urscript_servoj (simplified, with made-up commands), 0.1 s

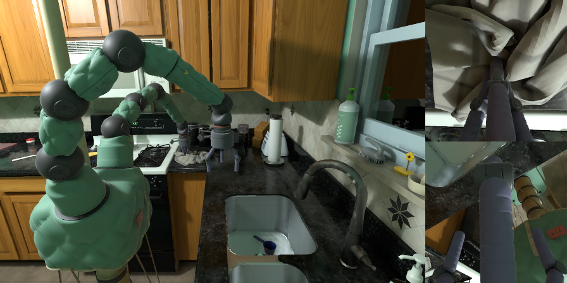R joints -27 24 25 85 -22 56 40, 495 23 485, 0 0 -100, 0 -100 0, 102. L joints 71 42 6 74 -10 33 -43, 242 775 248, 5 10 -99, 35 -93 -8, 5. Torso joints 381. Camera 483 -767 842, -3 95 -30, 100 2 -2
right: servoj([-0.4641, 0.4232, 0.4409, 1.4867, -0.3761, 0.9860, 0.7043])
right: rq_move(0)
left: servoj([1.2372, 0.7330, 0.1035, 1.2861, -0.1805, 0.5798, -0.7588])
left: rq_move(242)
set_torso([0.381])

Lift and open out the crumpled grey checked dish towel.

left: servoj([1.2345, 0.7043, 0.0997, 1.3016, -0.1775, 0.5966, -0.7603])
left: rq_move(255)
